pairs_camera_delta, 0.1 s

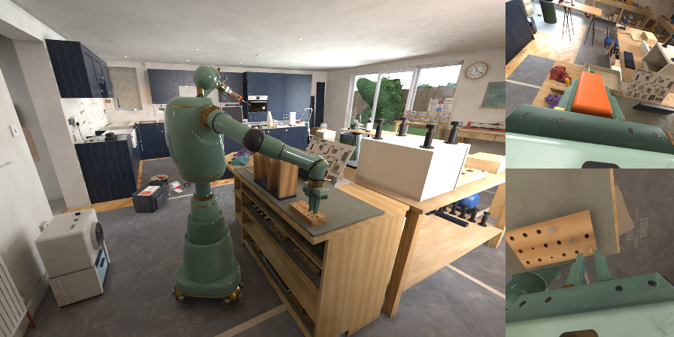R 275 187 958, 1 95 32, 42 29 -86, 19. L -145 -616 1789, 78 32 53, 44 31 -84, 42. Base. Camera 1431, -1 -95 -32

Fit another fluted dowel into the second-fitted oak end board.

R: position x=+0 y=+0 z=+0 rotation rx=+0.5 ry=+0.0 rz=+0.1 | L: position x=+0 y=-1 z=-1 rotation rx=+0.0 ry=+0.0 rz=-0.1 grip=-10 | base forward=+0 left=+0 turn_left=+0.0
